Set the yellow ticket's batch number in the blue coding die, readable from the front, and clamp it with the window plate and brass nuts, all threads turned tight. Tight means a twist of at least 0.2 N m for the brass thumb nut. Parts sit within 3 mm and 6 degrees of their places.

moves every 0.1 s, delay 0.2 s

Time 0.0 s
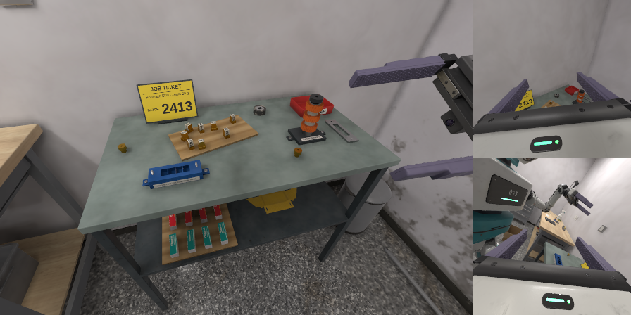C543 R542535305401509489486458590128e607581259 L447498340543507590589478460128e369548262 E507541

hold
B503500504
B509500514
B518500528
R499501502 L499501502 B526501542
L499501501 B534502553
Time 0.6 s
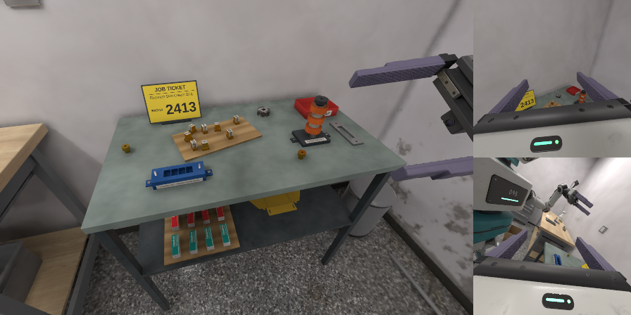C542 R542534305401509489486458590128e607581260 L447498340543507590589478460128e369548262 E507541

L498501500 B539502562
R499500501 B543503568
B545503572
B545503572
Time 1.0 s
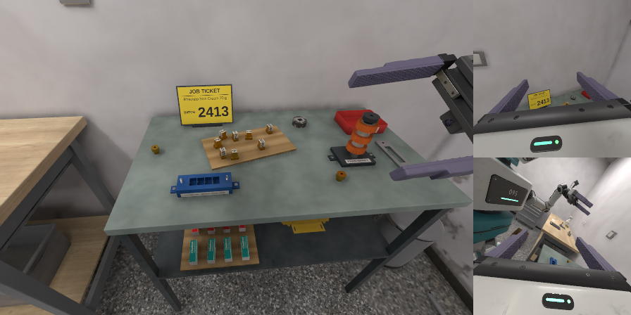C543 R542535305401509489486458590128e608581254 L447498339543507590589478460128e370548262 E507541

B543503569
B540503564
B535502556
B529501545
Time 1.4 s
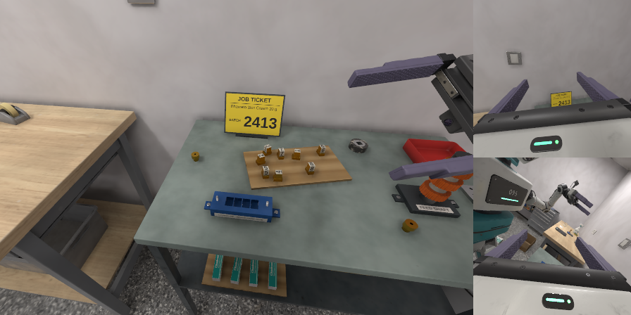C543 R542535305401509488485458590128e608581254 L447498339543507590589478460128e370548262 E507541

L501499499 B521501533
B512500520
hold
R502499498 L501499499
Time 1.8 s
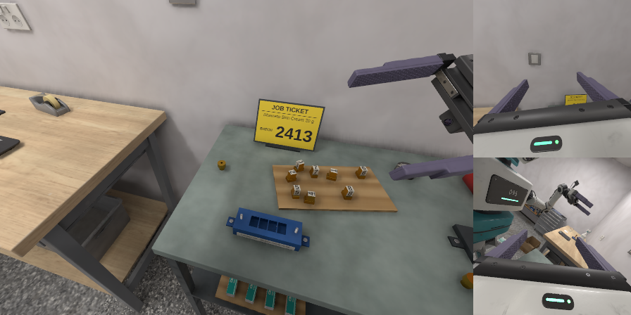C543 R542535305401509488485458590128e607581259 L447498339543507590589478460128e369547261 E507541

hold
hold
hold
hold
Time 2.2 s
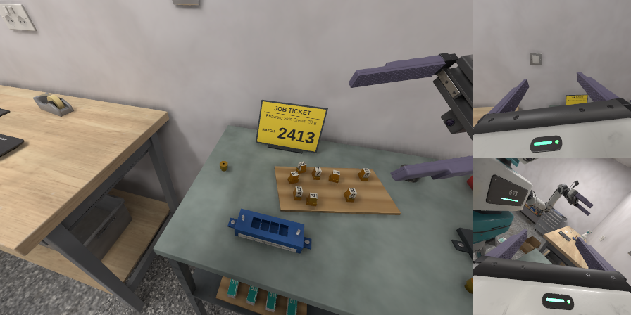C543 R542534305401509489486458590128e607581259 L447498340543507590589478460128e369548262 E507541

hold
E488500
E462500
E432500
E412500
E412500
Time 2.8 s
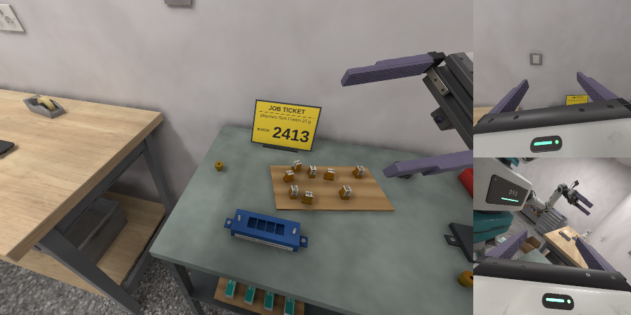C543 R538534307402509483481458589128e605581265 L441498337538507592591478464128e367548255 E504541

E435500
hold
hold
hold
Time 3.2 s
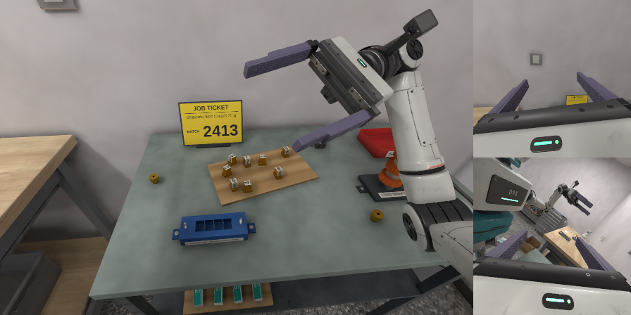C543 R508534315414509450451458576128e585581300 L407498309503507600597478499128e366548207 E483541

hold
hold
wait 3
R498501502501501500500
R495501504503502501500
